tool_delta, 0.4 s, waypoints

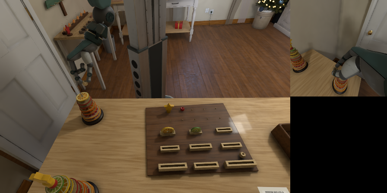R -247 319 415, 9 83 -55, -99 0 -16, 5, tips 15 32 124, 16 59 125, 7 44 66. Base. Camera 564, -5 71 70, 100 7 0

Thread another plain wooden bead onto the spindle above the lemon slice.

R474549483493500509495t500507498i501494498m500500501 B500500500
